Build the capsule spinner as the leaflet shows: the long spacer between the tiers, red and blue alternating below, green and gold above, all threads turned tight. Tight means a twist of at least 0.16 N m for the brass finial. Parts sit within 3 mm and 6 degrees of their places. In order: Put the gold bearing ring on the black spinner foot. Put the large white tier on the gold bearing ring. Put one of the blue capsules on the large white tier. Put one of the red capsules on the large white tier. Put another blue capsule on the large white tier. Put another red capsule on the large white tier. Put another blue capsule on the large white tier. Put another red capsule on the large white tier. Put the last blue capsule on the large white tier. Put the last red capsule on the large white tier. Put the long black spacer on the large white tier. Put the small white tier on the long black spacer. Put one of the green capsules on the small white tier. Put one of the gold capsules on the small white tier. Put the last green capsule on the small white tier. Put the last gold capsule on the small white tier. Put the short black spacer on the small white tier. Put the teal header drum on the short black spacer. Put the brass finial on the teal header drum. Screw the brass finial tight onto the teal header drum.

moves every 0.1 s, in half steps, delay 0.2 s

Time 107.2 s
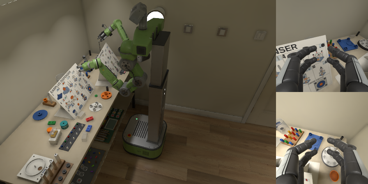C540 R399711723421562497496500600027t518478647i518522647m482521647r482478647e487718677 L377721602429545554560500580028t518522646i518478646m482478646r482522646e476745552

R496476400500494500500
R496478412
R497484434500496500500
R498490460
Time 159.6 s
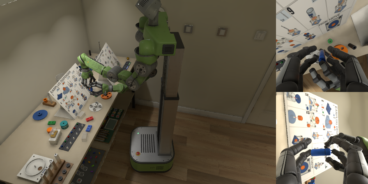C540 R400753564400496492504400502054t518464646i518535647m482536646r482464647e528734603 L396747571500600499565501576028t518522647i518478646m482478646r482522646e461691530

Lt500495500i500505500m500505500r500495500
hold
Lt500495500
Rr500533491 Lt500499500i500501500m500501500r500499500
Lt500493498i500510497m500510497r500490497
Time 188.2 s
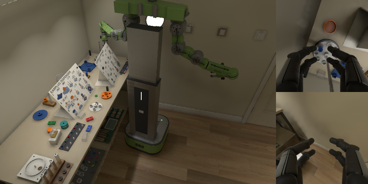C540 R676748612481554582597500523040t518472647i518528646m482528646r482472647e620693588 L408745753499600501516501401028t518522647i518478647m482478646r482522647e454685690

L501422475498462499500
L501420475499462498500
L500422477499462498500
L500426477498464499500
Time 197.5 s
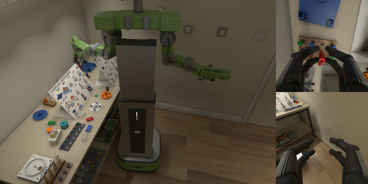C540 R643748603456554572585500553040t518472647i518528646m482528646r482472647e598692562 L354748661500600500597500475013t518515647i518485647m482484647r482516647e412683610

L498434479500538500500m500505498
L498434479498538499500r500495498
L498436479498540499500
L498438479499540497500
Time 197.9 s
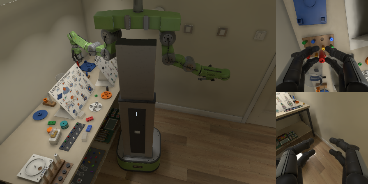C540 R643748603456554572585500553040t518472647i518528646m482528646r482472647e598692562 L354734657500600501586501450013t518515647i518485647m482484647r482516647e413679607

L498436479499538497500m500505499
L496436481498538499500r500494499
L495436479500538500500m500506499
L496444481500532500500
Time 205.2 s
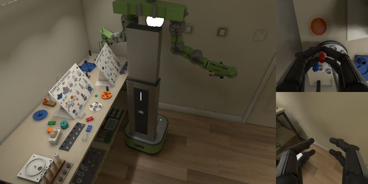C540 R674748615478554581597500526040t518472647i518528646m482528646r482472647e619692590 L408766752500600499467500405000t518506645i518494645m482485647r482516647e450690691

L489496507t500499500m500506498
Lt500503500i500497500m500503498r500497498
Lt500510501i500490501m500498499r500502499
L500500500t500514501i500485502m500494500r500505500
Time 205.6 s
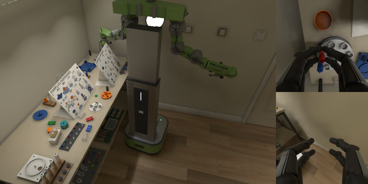C540 R674748615478554581597500526040t518472647i518528646m482528646r482472647e619692590 L405765755500600500468500405000t518507646i518493645m482484647r482516647e448687694

Li500487501m500494500r500506500
Lm500495500
Lr500502500
Lt500501500m500499500
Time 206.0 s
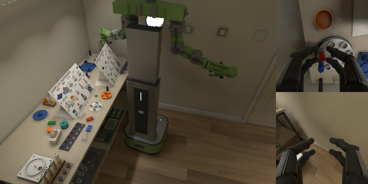C540 R674748615478554581597500526040t518472647i518528646m482528646r482472647e619692590 L405766756500600500468500405024t518521647i518480647m482479647r482521646e448687694

hold
hold
L499490497
L501478496
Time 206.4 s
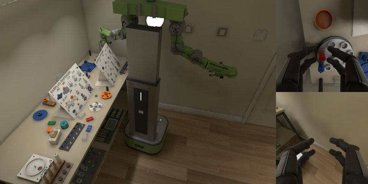C540 R674748615478554581597500526040t518472647i518528646m482528646r482472647e619692590 L405766756500600500468500405027t518522647i518478646m482478646r482522646e448687694

L502456494500498500500
L504436493e508502488
L509416486500496500500
L516406478500494500500
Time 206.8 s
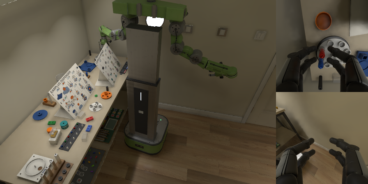C540 R674748615478554581597500526040t518472647i518528646m482528646r482472647e619692590 L405757755500600500469500405028t518522647i518478646m482478646r482522646e450688692

L520400471498492499500
L519400468499490497500
L508404461499486497500
L494408452499482497500
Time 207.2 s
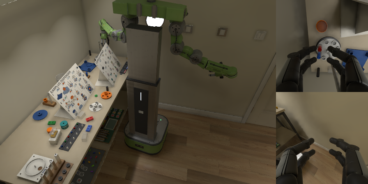C540 R674748615478554581597500526040t518472647i518528646m482528646r482472647e619693590 L409738750499600501474501403028t518522647i518478646m482478646r482522646e453685687

L480416443497476497500
L472426438497472497500
L459454437498472499500
L449486437498472499500
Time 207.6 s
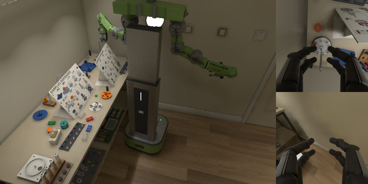C540 R674748615478554581597500526040t518472647i518528646m482528646r482472647e619693590 L407720739500600501490501401028t518522647i518478646m482478646r482522646e453678681

L439522441498470499500
L432546444498470499500
L427556445498472499500
L427556447500472500500
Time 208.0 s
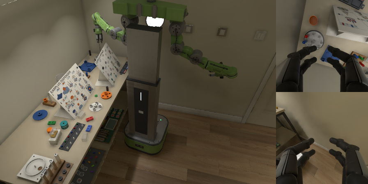C540 R674748615478554582597500526040t518472647i518528646m482528646r482472647e619692590 L395723727500600500511500401028t518522647i518478646m482478646r482522646e449678676

L427556445499472502500
L427558445501470503500
L427556445501472503500
L431554448501472503500
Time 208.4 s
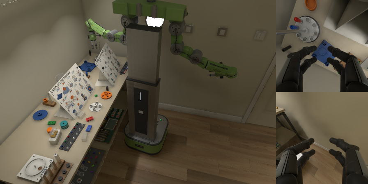C540 R674748615478554582597500526040t518472647i518528646m482528646r482472647e619692590 L380735716501600500531500405028t518522647i518478646m482478646r482522646e442682673

L445542457499478502500
L463530471499486502500
Re500498500 L482512486e491514495
L496504494501498503500
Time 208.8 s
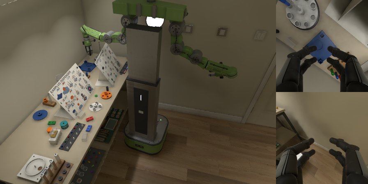C540 R674748615478554582597500526040t518472647i518528646m482528646r482472647e619692590 L368744708501600500545499411028t518522647i518478646m482478646r482522646e435684670

hold
hold
hold
hold
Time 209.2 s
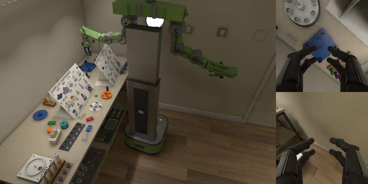C540 R674748615478554581597500526040t518472647i518528646m482528646r482472647e619692590 L368744707500600500546500411028t518522647i518478646m482478646r482522646e435685670

L500500500
L499502502
hold
hold
hold
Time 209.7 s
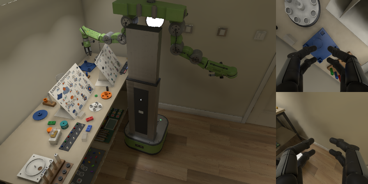C540 R674748615478554581597500526040t518472647i518528646m482528646r482472647e619692590 L368745707500600500546500411028t518522647i518478646m482478646r482522646e435686670

B496500503
B485501511
B470503522
B457504530
B453504533
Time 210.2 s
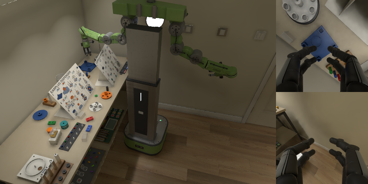C540 R672749616475554580596500529040t518472647i518528646m482528646r482472647e617692587 L363745699499600500549500413028t518522647i518478646m482478646r482522646e430686662

B456503531
B468502523
B485501511
hold
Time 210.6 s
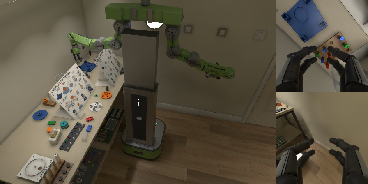C540 R661747609469553579593499537040t518472647i518528646m482528646r482472647e610692580 L346745665501600501556501417028t518522647i518478646m482478646r482522646e418685638

hold
hold
hold
hold
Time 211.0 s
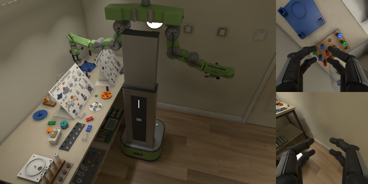C540 R663749613468554578593500537040t518472647i518528646m482528646r482472647e610692580 L348745668500600500556500417028t518522647i518478646m482478646r482522646e418685638

L495498487
hold
hold
hold
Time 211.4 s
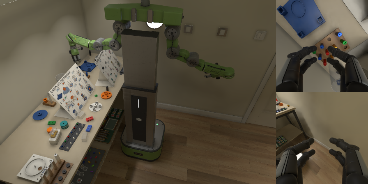C540 R661748611469553579593499537040t518472647i518528646m482528646r482472647e610692579 L346745666500600501556501417028t518522647i518478646m482478646r482522646e418685637

hold
L500514500500496500500e500494500
L499532497500492500500
L497558497500488500500
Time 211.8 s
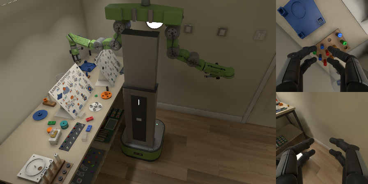C540 R662748612469554578593500537040t518472647i518528646m482528646r482472647e610692580 L347746667500600500557500418028t518522647i518478646m482478646r482522646e418685637

L498574499500484500500
L499566502500486500500
L499546502499490502500
L499526502
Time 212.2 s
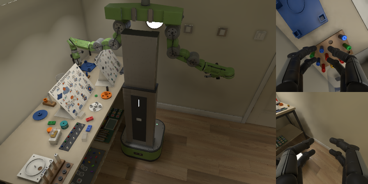C540 R662748611469554578593500537040t518472647i518528646m482528646r482472647e610692579 L346759667501600500565499424028t518522647i518478646m482478646r482522646e417687638

hold
L501502498
hold
hold
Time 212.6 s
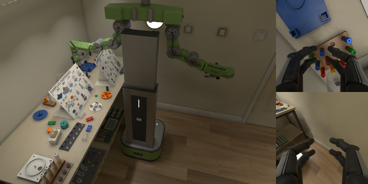C540 R662748612469554578593500537040t518472647i518528646m482528646r482472647e610692580 L346762667500600500566500425028t518522647i518478646m482478646r482522646e417688638

hold
L501506498
L499512497
L499524497500498500500
L499532497
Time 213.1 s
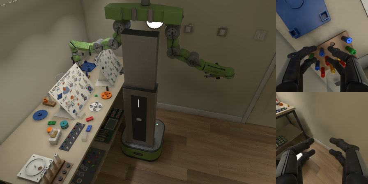C540 R662748612469554578593500537040t518472647i518528646m482528646r482472647e610692579 L346763667500600500566500425028t518522647i518478646m482478646r482522646e416688638

L501534498
L499526497502500501500
L501520498
L501510498
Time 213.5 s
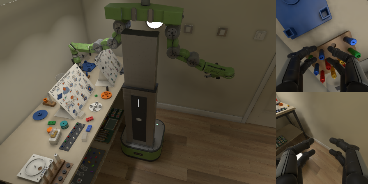C540 R662748612469554578593500537040t518472647i518528646m482528646r482472647e610692579 L346769666500600500567500425028t518522647i518478646m482478646r482522646e415689638

hold
L500500500
hold
Lt500497500i500502500m500503500r500498500
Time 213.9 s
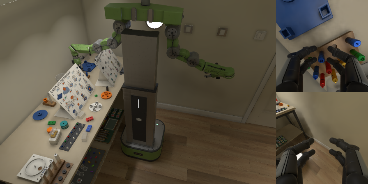C540 R662748612469554578593500537040t518472647i518528646m482528646r482472647e610692579 L346771666500600500567500426028t518522647i518478646m482478646r482522646e415690638

Lt500495500i500504500m500505500r500496500
Lt500495500i500504500r500496500
Lt500496500i500504500m500505500r500496500
Lt500498499i500503499m500503499r500497499
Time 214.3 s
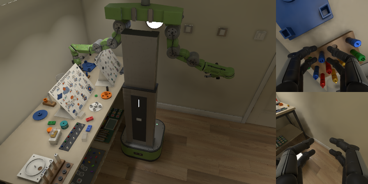C540 R662748612469554578593500537040t518472647i518528646m482528646r482472647e610692579 L346772666500600500567500426022t518519647i518480646m482481647r482520646e415689638

Lt500491496i500514495m500514495r500487495
Lt500484493i500522490m500523490r500477490
Lt500484493i500522490m500524489r500476489
Lt500491497i500512495m500522490r500478491
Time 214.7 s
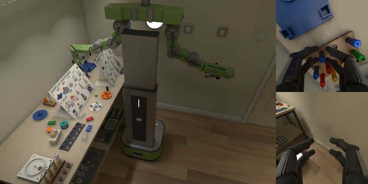C540 R662748612469554578593500537040t518472647i518528646m482528646r482472647e610692579 L346772666500600500567500426007t518512644i518489644m482485646r482516645e415689638

Lt500509504i500489505m500499501r500500501
Lr500500502
Lm500499501
hold
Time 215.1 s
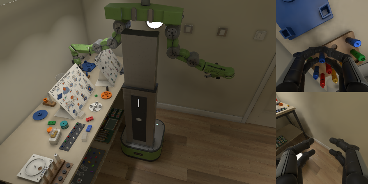C540 R662748612469554578593500537040t518472647i518528646m482528646r482472647e610692579 L346772666500600500567500426001t518510644i518492643m482484646r482517646e415689638

Lm500501500r500497500
Lm500502500
L501500498r500497499
hold
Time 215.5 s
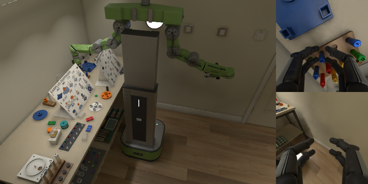C540 R662748612469554578593500537040t518472647i518528646m482528646r482472647e610692579 L346771666500600500567500426014t518515646i518485646m482483647r482517648e415689638

Lm500503499
L501500498r500497499
Lm500504499
Lm500504499
Lr500497498
L500498500m500505498
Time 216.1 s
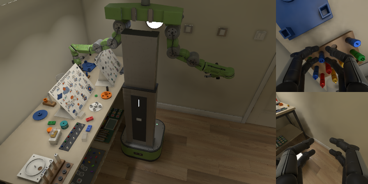C540 R662748612469554578593500537040t518472647i518528646m482528646r482472647e610692579 L346771666500600500567500426014t518515646i518485646m482483647r482516647e415690638

L500492500
L498480499
L500466500500502500500r500496499
L501452512498508499500r500495499
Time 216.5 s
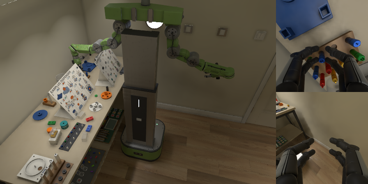C540 R662748612469554578593500537040t518472647i518528646m482528646r482472647e610692579 L346771666500600500567500426014t518515646i518485646m482484647r482517647e416689638

L504442530498516499500m500505499
L504436553501524498500
L507436567501532498500
L506436578500536500500r500494498
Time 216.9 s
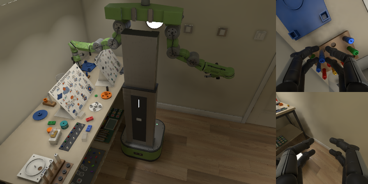C540 R662748611469554578593500537040t518472647i518528646m482528646r482472647e610692579 L346760670500600500561500421015t518516646i518485646m482484647r482517647e416686641

L508440578500538500500
L506446569501534498500m500505498
L506458549501526498500r500494498
L503476528500514500500
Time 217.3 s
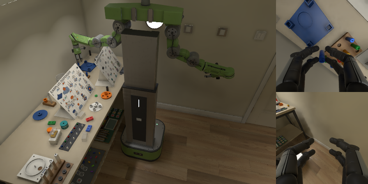C540 R662748612469554578593500537040t518472647i518528646m482528646r482472647e610692580 L348748686500600500538500408015t518516646i518485646m482484647r482516647e414679649

L502488510500506500500
Lm500506498r500493498
hold
hold
